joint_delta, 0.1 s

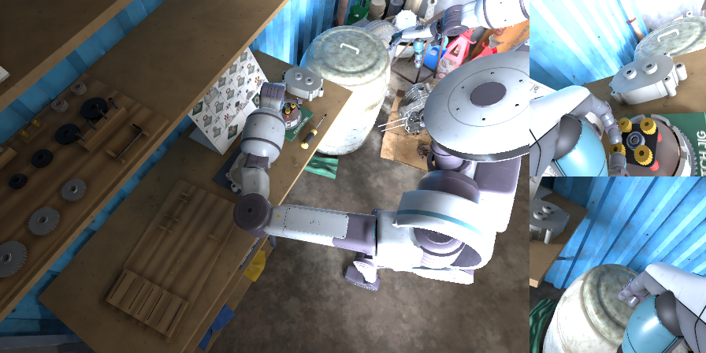R joints 62 140 -78 133 66 -11 48, 300 -653 151, -1 0 -100, 94 -35 0, 119, tips 21 -14 152, 30 130 154, 6 130 155. L joints 101 17 -81 94 68 -58 12, 702 -215 89, 1 0 -100, -42 91 -1, 3, tips 26 -41 133, 32 -74 136, 9 -55 79. Torso joints 448. Base. Camera 324 556 1185, 23 -37 -90, -89 -44 -5

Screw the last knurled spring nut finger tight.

R499500500500500501500500t500500500 L500498501496509500490497t500483492i499517490m500499499 B500500500
